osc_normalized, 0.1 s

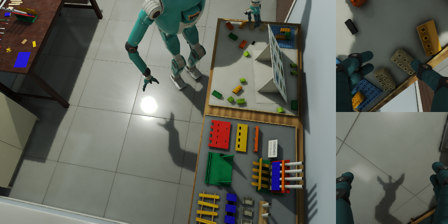R 73 -418 340, 0 -1 -100, 1 100 -1, 126, tips 0 -75 146, 12 74 147, -12 74 147. L 378 371 858, 19 -3 -98, -96 18 -19, 62, tips 0 41 145, 12 -39 147, -12 -39 146. Base. Camera 1225 -745 2304, -39 14 -91, 55 83 -10

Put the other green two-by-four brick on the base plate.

[0.000, 0.000, 0.000, 0.000, 0.000, 0.000, -1.00, 0.000, 0.000, 0.000, 0.000, 0.000, 0.000, 0.000, 0.000, 0.000, -0.019, -0.077, 0.006, -0.001, 0.028, 0.231, 0.21, 0.000, 0.020, 0.000, 0.000, -0.017, 0.000, 0.000, -0.019, 0.000, 0.000, 0.000, 0.000]
